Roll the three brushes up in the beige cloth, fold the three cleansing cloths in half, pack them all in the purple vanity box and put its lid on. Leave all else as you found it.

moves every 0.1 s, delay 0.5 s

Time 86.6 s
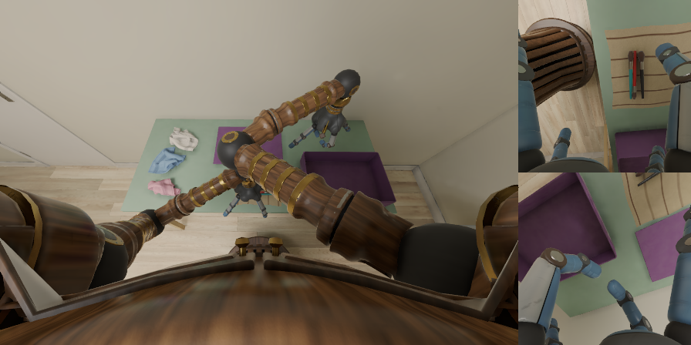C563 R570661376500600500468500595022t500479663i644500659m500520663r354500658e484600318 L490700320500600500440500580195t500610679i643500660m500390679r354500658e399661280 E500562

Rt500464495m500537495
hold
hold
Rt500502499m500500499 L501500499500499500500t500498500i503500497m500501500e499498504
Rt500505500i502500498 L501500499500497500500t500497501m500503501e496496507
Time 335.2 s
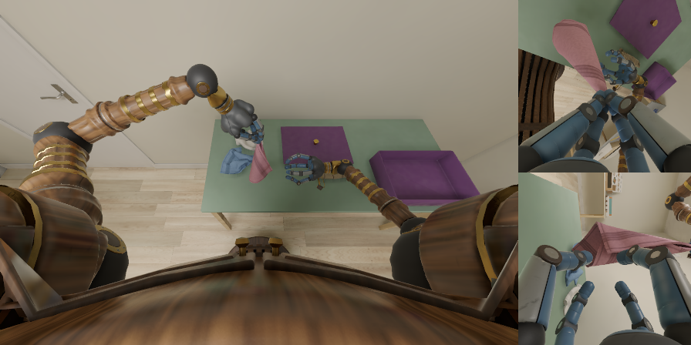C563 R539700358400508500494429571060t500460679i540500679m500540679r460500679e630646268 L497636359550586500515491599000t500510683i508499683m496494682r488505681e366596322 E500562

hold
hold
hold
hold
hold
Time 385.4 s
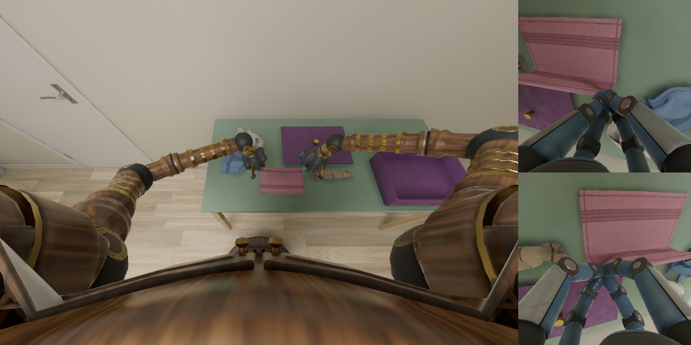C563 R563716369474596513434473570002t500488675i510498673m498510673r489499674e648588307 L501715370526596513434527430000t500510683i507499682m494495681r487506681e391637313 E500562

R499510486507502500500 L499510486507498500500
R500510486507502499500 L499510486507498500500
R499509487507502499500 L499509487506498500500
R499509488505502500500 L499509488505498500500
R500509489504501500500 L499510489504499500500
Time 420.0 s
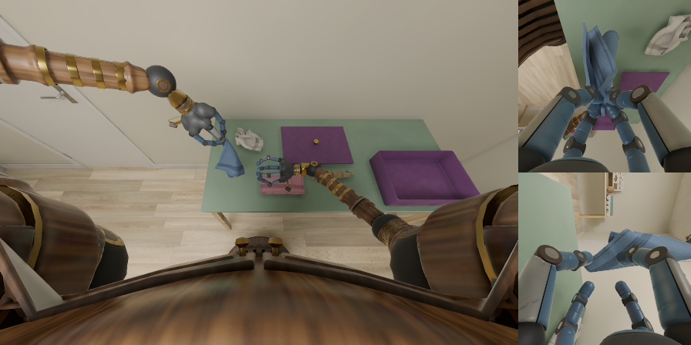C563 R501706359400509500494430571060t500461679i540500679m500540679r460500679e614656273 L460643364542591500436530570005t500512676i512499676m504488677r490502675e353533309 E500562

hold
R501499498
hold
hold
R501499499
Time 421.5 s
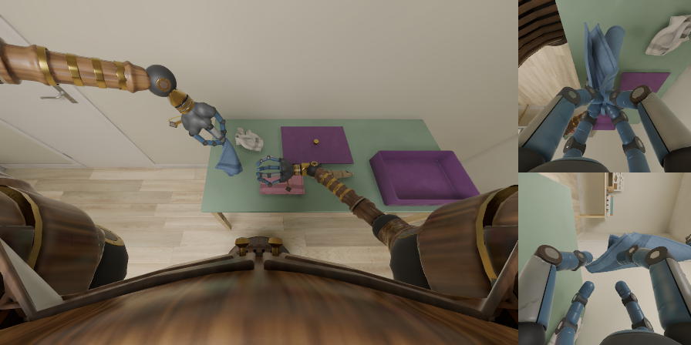C563 R501705358400509500494430571060t500461679i540500679m500540679r460500679e614656273 L460643364542591500436530570005t500512676i512499676m504488677r490502675e353533310 E500562

hold
hold
hold
hold
hold
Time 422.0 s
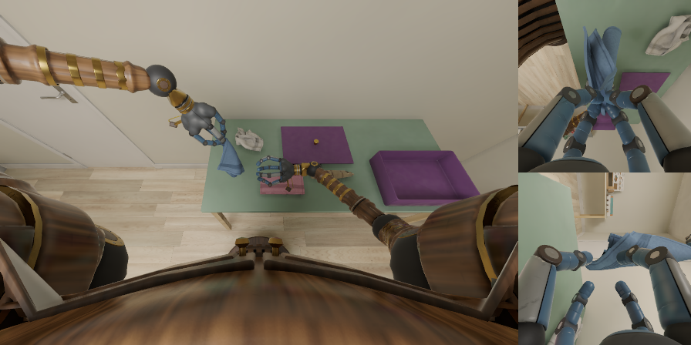C563 R501705358400509500494430571060t500461679i540500679m500540679r460500679e614656273 L460643364542591500436530570005t500512676i512499676m504488677r490502675e353533310 E500562

hold
hold
hold
hold
hold
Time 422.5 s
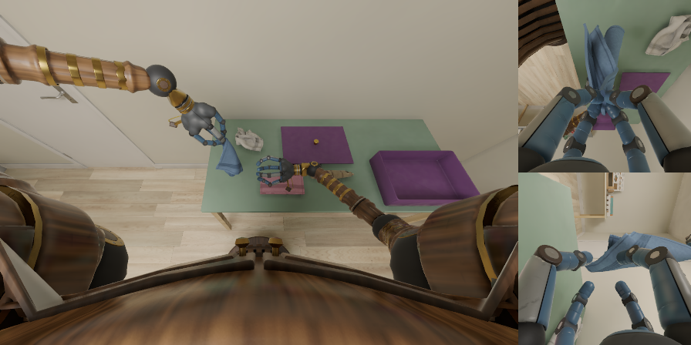C563 R501705358400509500494430571060t500461679i540500679m500540679r460500679e614656273 L460643364542591500436530570005t500512676i512499676m504488677r490502675e353533310 E500562

hold
hold
hold
L500499498499497500500
L500499498497493500500
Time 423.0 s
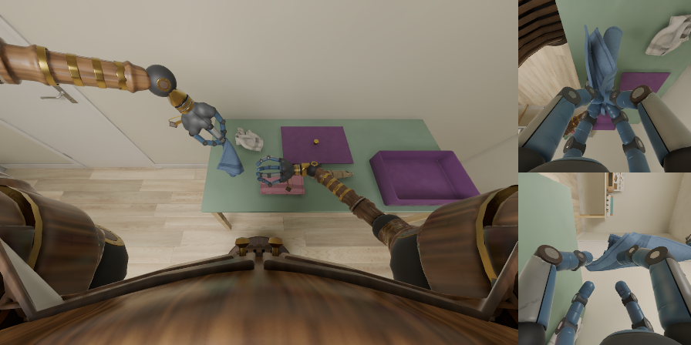C563 R501705358400509500494430571060t500461679i540500679m500540679r460500679e614656273 L460643364542591500436530570005t500512676i512499676m504488677r490503675e353533310 E500562

L500499499496491500500
L501499499496491500500e504495503
L501499499495490500500
L501499498495489500500
L500499498495488500500
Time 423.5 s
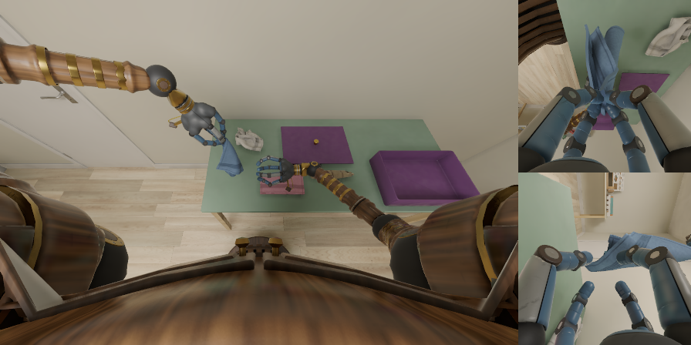C563 R501705358400509500494430571060t500461679i540500679m500540679r460500679e614656273 L460643364542591500433531568005t500512676i512499676m504488677r490503675e353533310 E500562

L500498498494487500500e500502501
L500498498494486500500e498509501
L500498499494486500500
L500498498493486500500
L501498498493486500500
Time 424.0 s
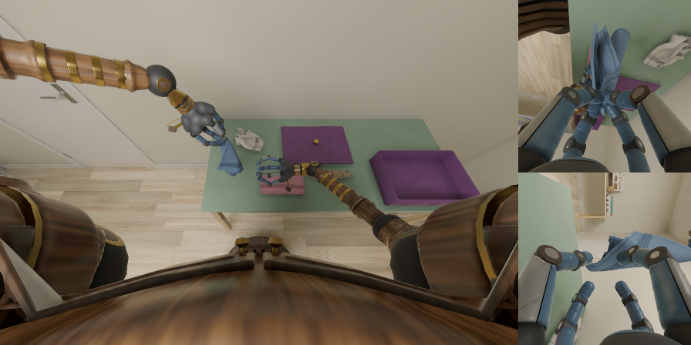C563 R501705358400509500494430571060t500461679i540500679m500540679r460500679e614656273 L460643363542591500422537550005t500512676i512499676m504488676r490503675e355530310 E500562

L501498498493485500500e501503502
L501498498493485500500e497508500
L500498498493485500500
L500498498493484500500r522498485
L501498498493484500500e500503502
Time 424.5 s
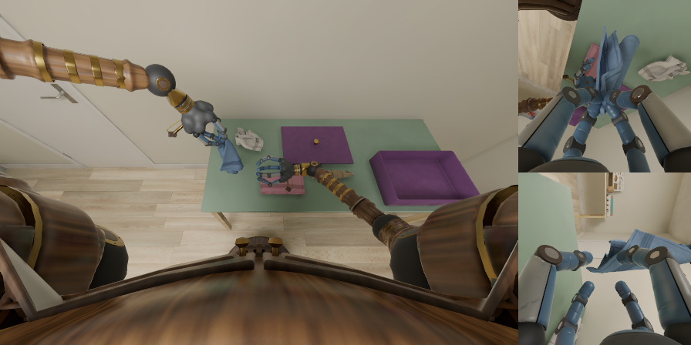C563 R501705358400509500494430571060t500461679i540500679m500540679r460500679e614656273 L460642363542591500412541523005t500512676i512499676m504488676r490502675e355529310 E500562

L501498498492484500500e495511500
L501498498492484500500
L501498498493484500500
L501498498493484500500
L501498498493485500500e500503501
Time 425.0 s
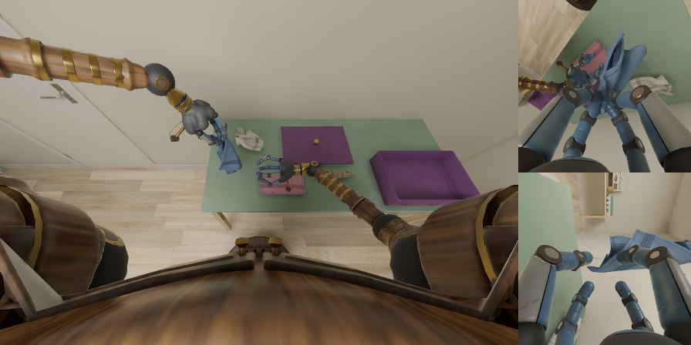C563 R501705358400509500494430571060t500461679i540500679m500540679r460500679e614656273 L460641363542591500410542491004t500512676i512499677m504488676r490502676e355528309 E500562

L501498498493485500500e496510500
L500499498493485500500
L500499499493485500500
L501499498493485500500
L501498498494486500500e500502501
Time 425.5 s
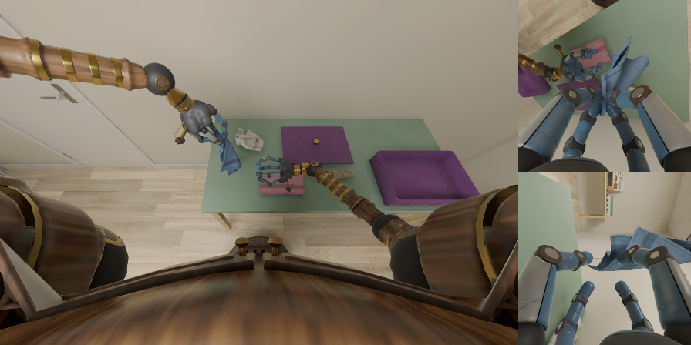C563 R501705358400509500494430571060t500461679i540500679m500540679r460500679e614656273 L460641363542591500418538458004t500512676i513500677m505488676r489502676e355528309 E500562

L501498498494486500500e495510499
L500498498493485500500
L500498498493485500500
L500499498493485500500
L501499498493484500500e501503502
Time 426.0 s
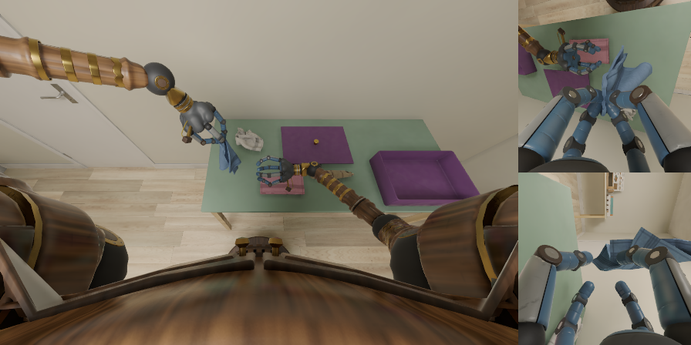C563 R501705358400509500494430571060t500461679i540500679m500540679r460500679e614656273 L460641362542591500434531432004t500512676i513500677m505488676r490502675e355528309 E500562

L501498498493484500500e497509500
L501498498493484500500
L500499499492484500500
L500499498492484500500e500503502
L501499498493484499500e496510500
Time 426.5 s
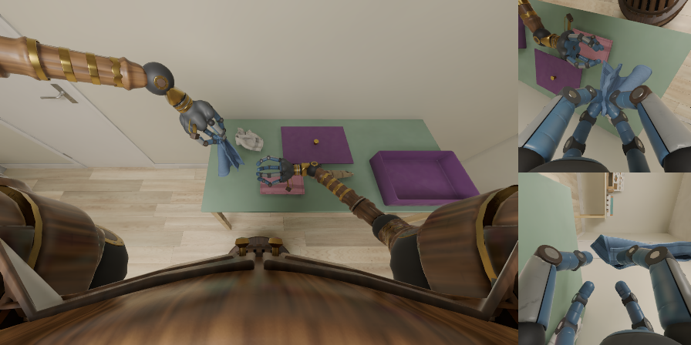C563 R501705358400509500494430571060t500461679i540500679m500540679r460500679e614656273 L460640362542591500456520413004t500512676i513500677m505488676r489502676e354528309 E500562

L501499498493484500500
L500499498493484500500
L500498498493484500500
L501498498493484500500e500504501
L501498498493485500500e496512500
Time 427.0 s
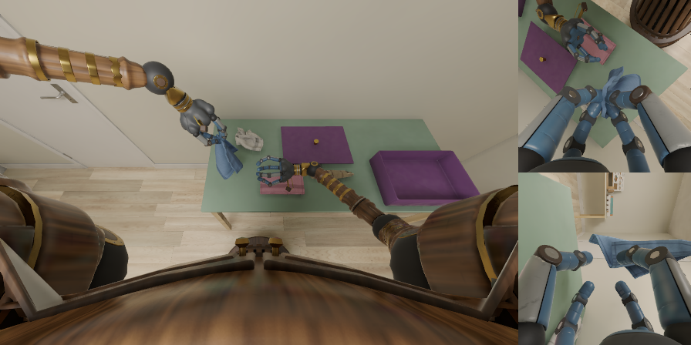C563 R501705358400509500494430571060t500461679i540500679m500540679r460500679e614656273 L460640362542591500485507401004t500511676i513500677m505488676r489501676e354529308 E500562

L500499498493486500500
L499499499493486500500
L501499499494486500500
L501499498494487500500e499503501
L501499498495488500500e495512500
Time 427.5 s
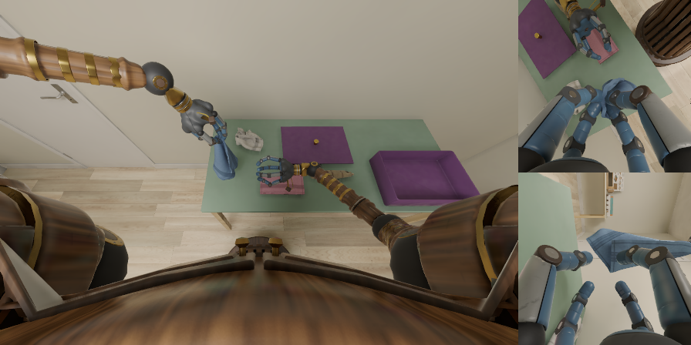C563 R501705358400509500494430571060t500461679i540500679m500540679r460500679e614656273 L460639361542591500515493401003t500511676i513500677m505488676r489501676e353528308 E500562

L500499499495488500500
L500499498495489500500
L501499498495490500500
L501499498496491500500
L501499499497492500500
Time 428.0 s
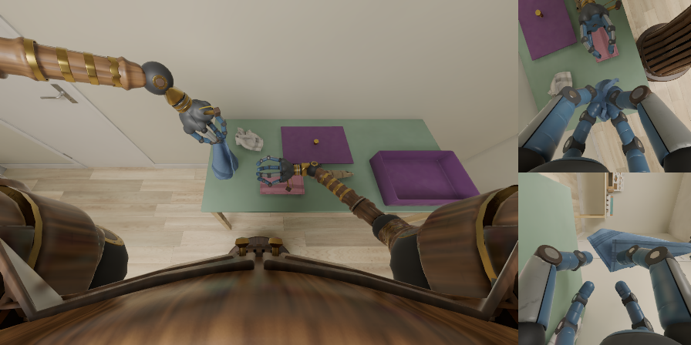C563 R501705358400509500494430571060t500461679i540500679m500540679r460500679e614656273 L460639361542591500540481410003t500511676i513500677m505488676r489500676e353529308 E500562

L501499499498495500500
hold
hold
hold
hold
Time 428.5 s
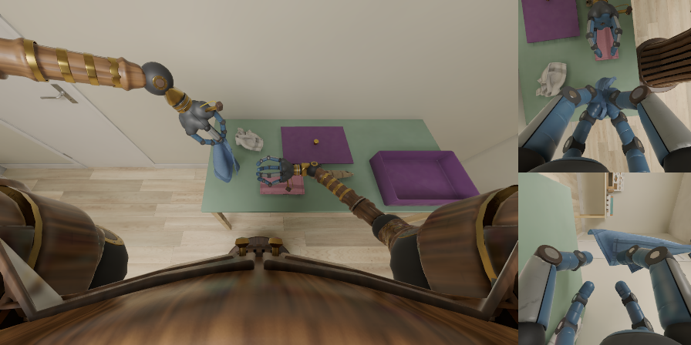C563 R501706358400509500494430571060t500461679i540500679m500540679r460500679e614656273 L460639361542591500556474422003t500511676i513500677m506489676r489500676e353529308 E500562

hold
hold
hold
hold
hold
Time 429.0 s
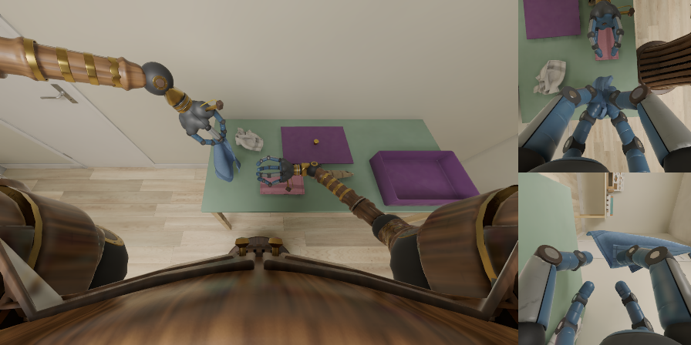C563 R501706358400509500494430571060t500461679i540500679m500540679r460500679e614656273 L460639361542591500559473424003t500511676i513500677m506489676r489501676e354528308 E500562

hold
hold
hold
hold
hold
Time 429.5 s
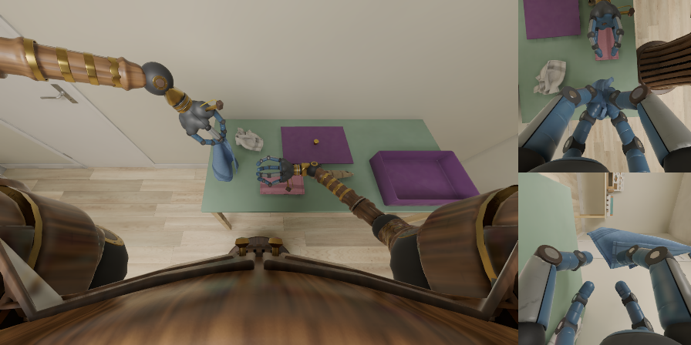C563 R501706358400509500494430571060t500461679i540500679m500540679r460500679e614656273 L460639361542591500559473424003t500511676i513500677m506489676r489501676e354528308 E500562

hold
hold
hold
hold
hold
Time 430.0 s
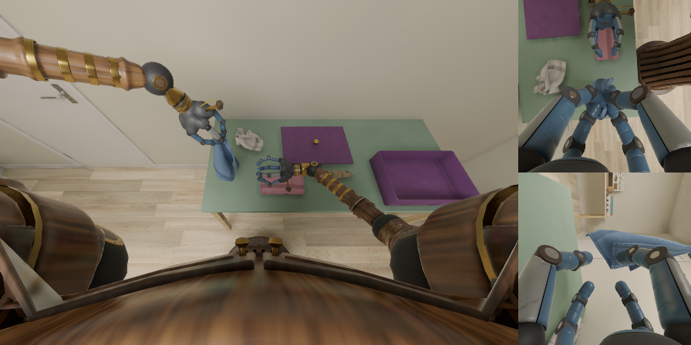C563 R501706358400509500494430571060t500461679i540500679m500540679r460500679e614656273 L460639361542591500559473424003t500511676i513500677m506489676r489501676e354528308 E500562

hold
hold
hold
hold
hold
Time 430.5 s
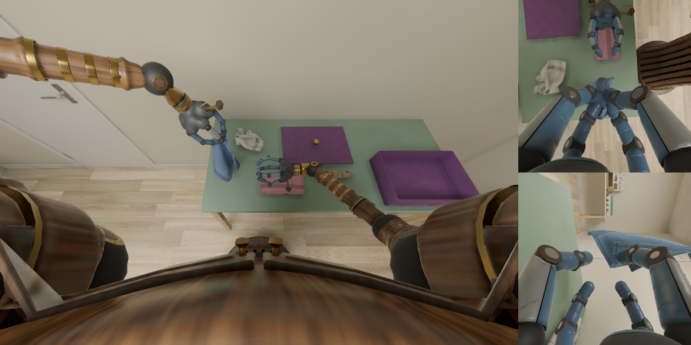C563 R501706358400509500494430571060t500461679i540500679m500540679r460500679e614656273 L460639361542591500559473424003t500511676i513500677m506489676r489501676e354528308 E500562

hold
hold
hold
hold
hold
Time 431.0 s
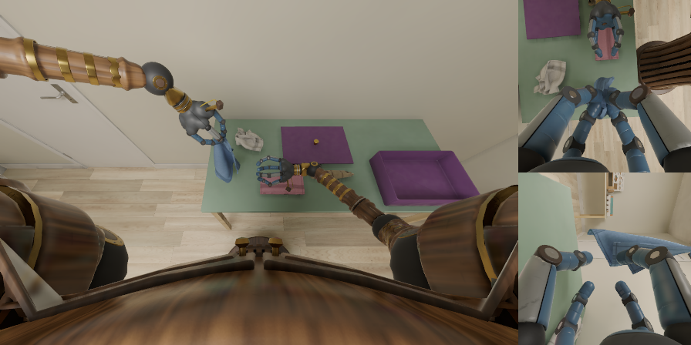C563 R501706358400509500494430571060t500461679i540500679m500540679r460500679e614656273 L460639361542591500559473424003t500511676i513500677m506489676r489501676e354528308 E500562

hold
hold
hold
hold
hold
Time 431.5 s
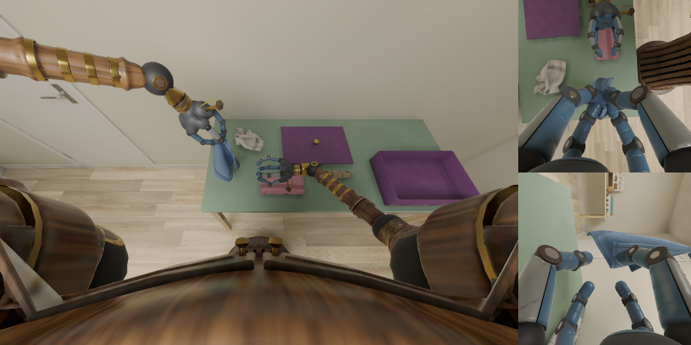C563 R501706358400509500494430571060t500461679i540500679m500540679r460500679e614656273 L460639361542591500559473424003t500511676i513500677m506489676r489501676e354528308 E500562

hold
hold
hold
hold
hold
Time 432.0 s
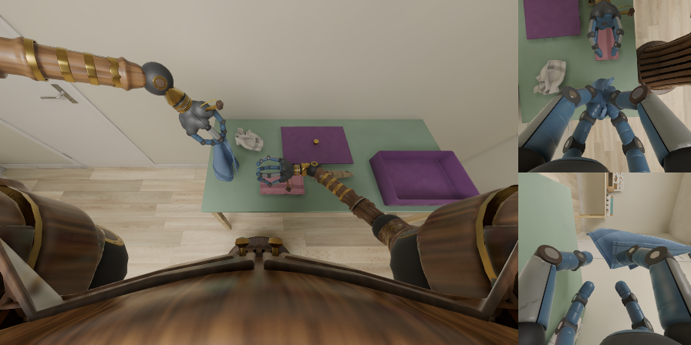C563 R501706358400509500494430571060t500461679i540500679m500540679r460500679e614656273 L460639361542591500559473424003t500511676i513500677m506489676r489501676e354528308 E500562

hold
hold
hold
hold
hold
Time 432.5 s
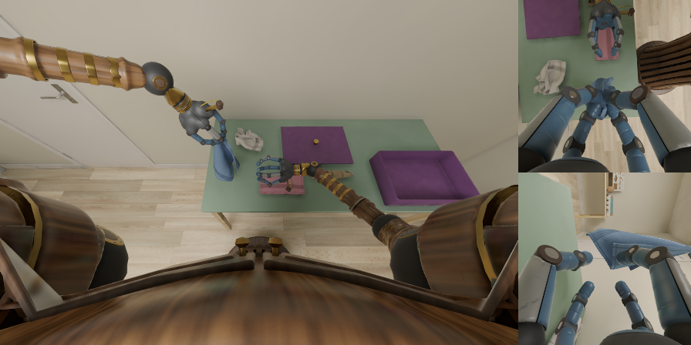C563 R501706358400509500494430571060t500461679i540500679m500540679r460500679e614656273 L460639361542591500559473424003t500511676i513500677m506489676r489501676e354528308 E500562

hold
hold
hold
hold
hold
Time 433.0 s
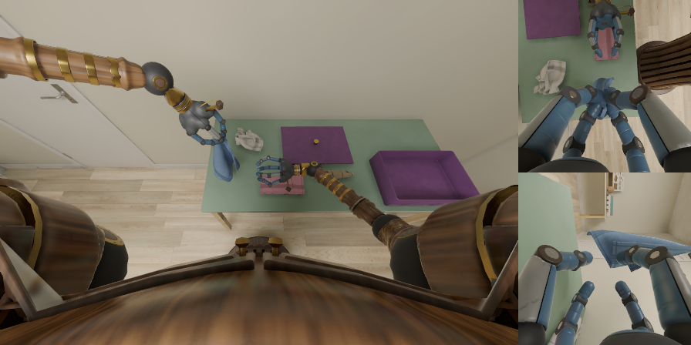C563 R501706358400509500494430571060t500461679i540500679m500540679r460500679e614656273 L460639361542591500559473424003t500511676i513500677m506489676r489501676e354528308 E500562

hold
hold
hold
hold
hold
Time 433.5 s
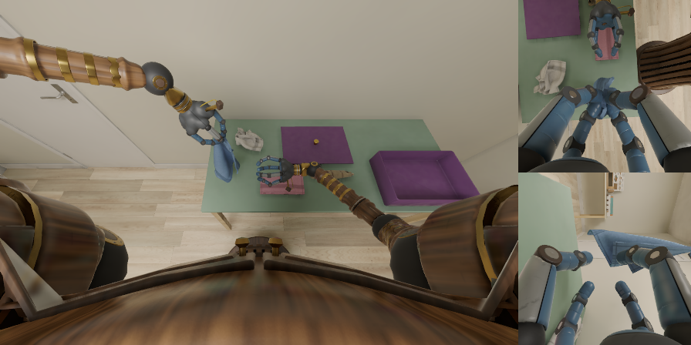C563 R501706358400509500494430571060t500461679i540500679m500540679r460500679e614656273 L460639361542591500559473424003t500511676i513500677m506489676r489501676e354528308 E500562

hold
hold
hold
hold
hold
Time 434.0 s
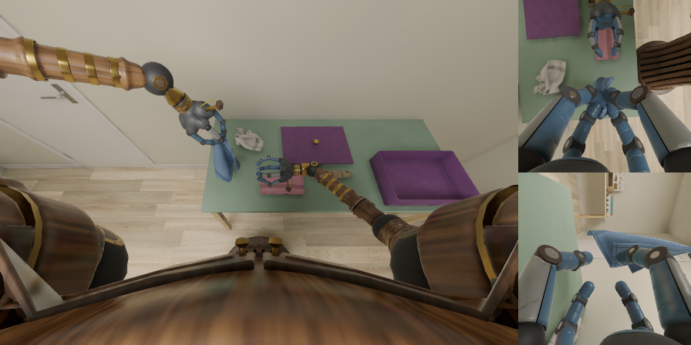C563 R501706358400509500494430571060t500461679i540500679m500540679r460500679e614656273 L460639361542591500559473424003t500511676i513500677m506489676r489501676e354528308 E500562

hold
hold
hold
hold
hold
